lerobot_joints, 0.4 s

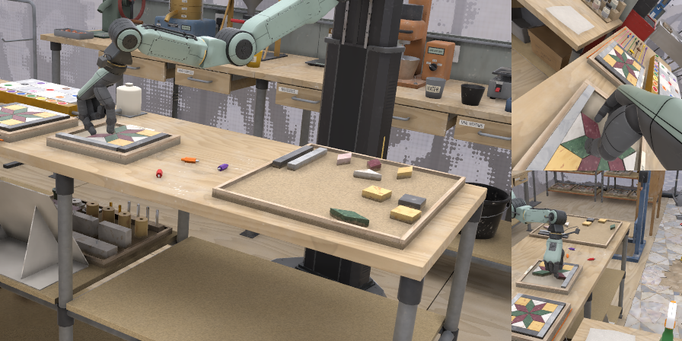R joints 12 56 46 -19 -91 59, 801 -192 53, -7 25 -96, 28 -92 -26, 23, tips 19 27 148, 20 85 149, 8 52 89, -13 49 80. Torso joints 614. Base. Camera 1836 1290 535, -71 -63 -31, -68 73 8
{"j1.pos": 11.7, "j2.pos": 55.8, "j3.pos": 46.3, "j4.pos": -19.0, "j5.pos": -91.2, "j6.pos": 59.4, "grip.pos": 20, "thumb_x.pos": 18.9, "thumb_y.pos": 26.7, "thumb_z.pos": 148.4, "index_x.pos": 19.7, "index_y.pos": 84.9, "index_z.pos": 149.4, "middle_x.pos": 8.2, "middle_y.pos": 52.5, "middle_z.pos": 89.2, "ring_x.pos": -13.4, "ring_y.pos": 48.6, "ring_z.pos": 79.9, "t1.pos": 613.6, "forward.pos": 0.0, "left.pos": 0.0, "turn_left.pos": 0.0}

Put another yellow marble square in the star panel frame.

{"j1.pos": 11.7, "j2.pos": 56.5, "j3.pos": 48.2, "j4.pos": -19.0, "j5.pos": -93.6, "j6.pos": 58.6, "grip.pos": 20, "thumb_x.pos": 19.1, "thumb_y.pos": 26.5, "thumb_z.pos": 148.4, "index_x.pos": 19.6, "index_y.pos": 85.0, "index_z.pos": 150.4, "middle_x.pos": 8.2, "middle_y.pos": 51.8, "middle_z.pos": 88.9, "ring_x.pos": -13.4, "ring_y.pos": 48.7, "ring_z.pos": 79.9, "t1.pos": 613.5, "forward.pos": 0.0, "left.pos": 0.0, "turn_left.pos": 0.0}
